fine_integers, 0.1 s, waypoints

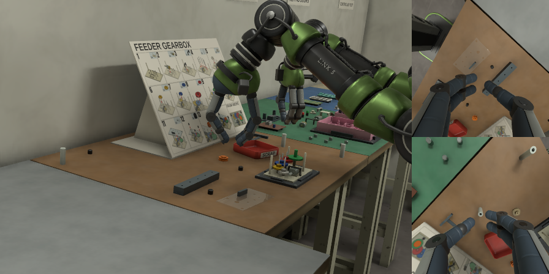R 463 -244 84, -4 0 -100, -79 61 3, 19, tips 0 -18 146, 12 17 146, -12 18 147. L 393 214 125, -2 -5 -100, 84 54 -4, 13, tips 0 16 145, 12 -14 147, -12 -14 146. Base. Camera -87 1169 391, 48 -84 -25, -86 -51 9
46300,-24353,8417,13684,-27936,-304,1853,0,-1824,14570,1152,1714,14635,-1152,1766,14660,39342,21415,12472,15067,27469,-801,1267,0,1561,14532,1152,-1438,14675,-1152,-1394,14645,0,0,0

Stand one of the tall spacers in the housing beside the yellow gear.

46251,-24414,8481,13683,-27937,-297,1890,0,-1849,14578,1152,1662,14641,-1152,1779,14655,40532,28094,11917,12173,28987,-76,1260,0,1570,14563,1151,-1512,14666,-1151,-1307,14673,5,14,0
